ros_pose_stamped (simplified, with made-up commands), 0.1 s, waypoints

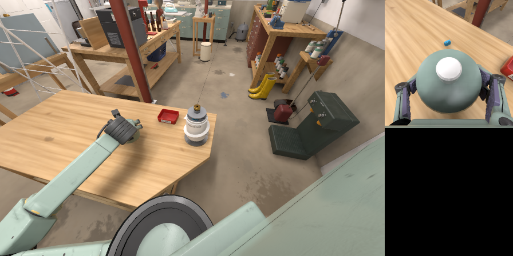R 733 65 77, 72 9 -68, 12 -99 0, 98. Base. Camera 226 -35 550, 59 -30 -75, -45 -89 0
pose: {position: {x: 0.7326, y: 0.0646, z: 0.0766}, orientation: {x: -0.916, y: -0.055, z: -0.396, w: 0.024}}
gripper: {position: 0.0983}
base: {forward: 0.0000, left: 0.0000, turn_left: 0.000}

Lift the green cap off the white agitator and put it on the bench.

pose: {position: {x: 0.7339, y: 0.0676, z: 0.0408}, orientation: {x: -0.915, y: -0.055, z: -0.399, w: 0.025}}
gripper: {position: 0.0890}
base: {forward: 0.0002, left: 0.0000, turn_left: 0.000}
